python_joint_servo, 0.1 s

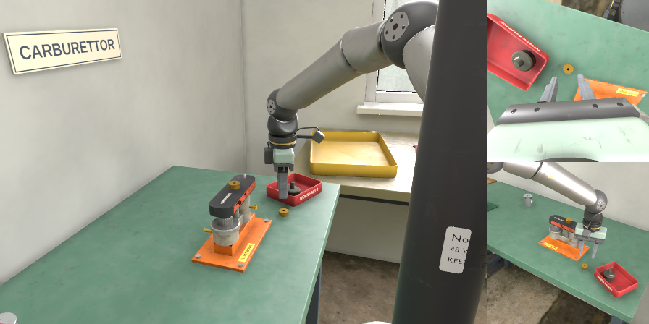R joints -27 50 23 76 -21 59 -54, 513 414 76, 0 0 -100, -95 -31 0, 39. Torso joints 487. Camera -312 202 482, 87 33 -36, 35 -94 -3
arm.servo_j([-0.478, 0.870, 0.408, 1.320, -0.363, 1.024, -0.944])
arm.gripper.move(0.039)
torso.move(0.487)

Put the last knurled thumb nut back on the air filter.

arm.servo_j([-0.441, 0.925, 0.465, 1.327, -0.441, 0.992, -1.224])
